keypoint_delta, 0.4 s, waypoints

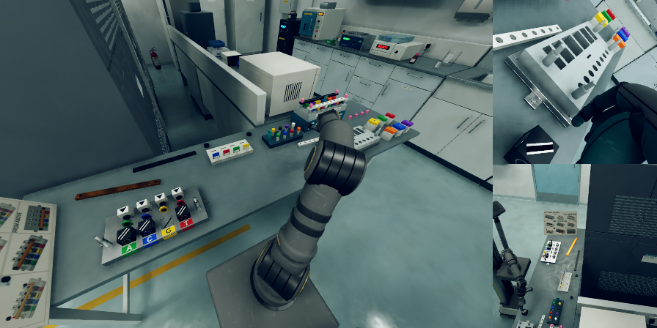R 361 486 554, -1 100 0, 87 1 49, 35, tips 12 7 104, 12 72 105, 5 37 62. Base. Camera 584, 0 72 70, 100 0 0

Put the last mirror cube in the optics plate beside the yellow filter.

R507540507499500500508499501t500500500i500501500m500500499 B500500500
